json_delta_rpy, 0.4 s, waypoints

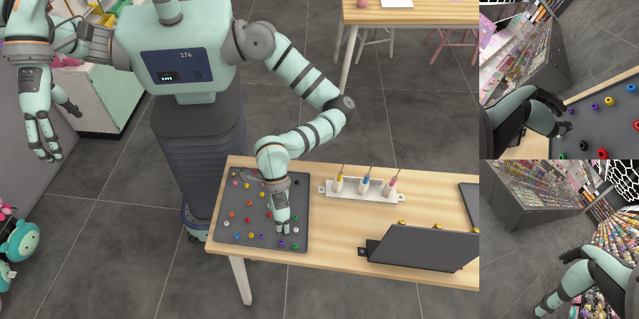R 527 -84 1250, 0 0 -100, 100 0 0, 81, tips 13 -10 103, 18 89 104, 3 90 105. L 509 276 857, 0 0 -100, -96 -27 0, 18, tips 12 -24 105, 20 -55 105, 5 -54 105. Base. Camera 866 248 1592, -62 -9 -78, -3 100 -9

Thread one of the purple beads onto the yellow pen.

{"right": {"position": {"x": 0.2, "y": -0.3, "z": -0.1}}, "left": {"position": {"x": 10.1, "y": -41.5, "z": 6.4}, "rotation": {"roll": 0.0, "pitch": 0.1, "yaw": -4.3}, "thumb": {"thumb_x": -0.1, "thumb_y": 0.2, "thumb_z": -0.4}, "index": {"index_x": 0.1, "index_y": -0.2, "index_z": 0.0}, "middle": {"middle_x": 0.0, "middle_y": -0.2, "middle_z": 0.1}}}
